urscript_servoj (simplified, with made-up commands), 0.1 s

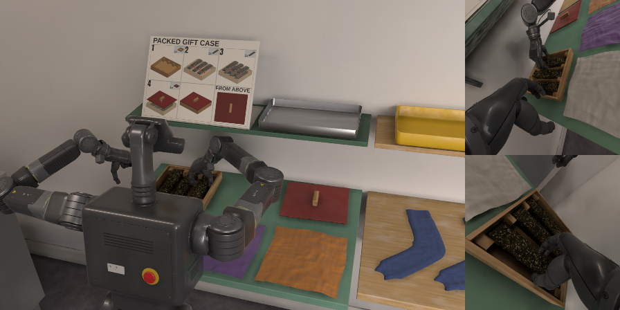R joints 95 9 -81 61 99 -61 -49, 610 73 790, 16 -2 -99, -5 100 -3, 47, tips 15 15 124, 24 77 125, 6 77 126, -10 41 62, -22 40 56. L joints 53 81 -24 123 96 -67 -8, 441 299 892, 9 -1 -100, -70 71 -7, 62, tips 15 -8 125, 24 -84 126, 6 -85 126, -10 -41 66, -21 -39 60. Torso joints 152. Base. Camera -766 -547 1788, 82 29 -50, 31 -95 -5
right: servoj([1.6510, 0.1539, -1.4220, 1.0728, 1.7235, -1.0695, -0.8506])
right: rq_move(130)
right: set_thumb([0.015, 0.015, 0.124])
right: set_index([0.024, 0.077, 0.125])
right: set_middle([0.006, 0.077, 0.126])
right: set_ring([-0.010, 0.041, 0.062])
right: set_little([-0.022, 0.040, 0.056])
left: servoj([0.9234, 1.4201, -0.4130, 2.1510, 1.6694, -1.1727, -0.1343])
left: rq_move(92)
left: set_thumb([0.015, -0.008, 0.125])
left: set_index([0.024, -0.084, 0.126])
left: set_middle([0.006, -0.085, 0.126])
left: set_ring([-0.010, -0.041, 0.066])
left: set_little([-0.021, -0.039, 0.060])
set_torso([0.152])
set_base([0.000, 0.000, 0.0000])

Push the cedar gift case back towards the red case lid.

right: servoj([1.6451, 0.1827, -1.4198, 1.1061, 1.7174, -1.0603, -0.8380])
right: rq_move(121)
right: set_thumb([0.016, 0.012, 0.124])
left: servoj([0.9244, 1.4190, -0.4131, 2.1512, 1.6685, -1.1746, -0.1332])
left: rq_move(91)
left: set_index([0.024, -0.085, 0.126])
set_base([0.000, 0.000, 0.0001])
